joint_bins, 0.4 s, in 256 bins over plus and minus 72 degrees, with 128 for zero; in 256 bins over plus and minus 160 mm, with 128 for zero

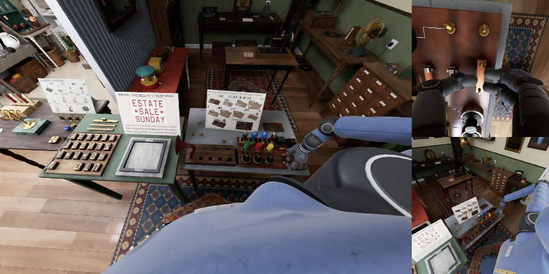R joints 81 102 -124 118 -51 -17 -58, 297 -674 47, 0 0 -100, -92 39 0, 10, tips 0 -17 158, 15 15 160, -15 15 160. Torso joints 854. Base. Head -20 54. Camera 120 -36 884, 55 -19 -81, -34 -94 -1

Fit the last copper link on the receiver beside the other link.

128 130 132 130 123 129 129 30 128 126 128 128 129 128 128 130 128 128 128 128 128 128 128
